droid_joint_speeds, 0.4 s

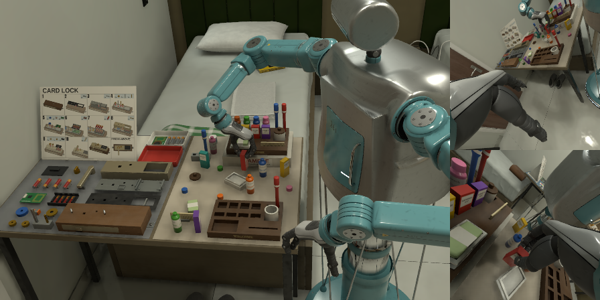R joints 70 70 -90 100 111 -87 -122, 309 -352 906, 0 1 -100, -84 55 0, 15, tips 16 30 124, 24 61 126, 6 60 126. L joints 65 87 -63 122 107 -56 -34, 376 305 1045, 0 0 -100, -47 88 0, 96, tips 15 12 123, 21 -106 124, 4 -106 125. Torso joints 360. Base. Camera 728 971 1854, -21 -80 -55, -95 31 -9

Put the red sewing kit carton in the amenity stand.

[0.06, 0.14, 0.18, 0.19, 0.29, 0.22, 0.60, 1.00, 0.000, 0.000, 0.000, 0.000, 0.000, 0.000, 0.000, 0.000, 0.000, 0.00, 0.00, 0.00, 0.00, 0.00, 0.00, 0.00, 0.00, 0.000, 0.000, 0.000, 0.000, 0.000, 0.000, 0.000, 0.000, 0.000, 0.000, 0.000, 0.000, 0.000]
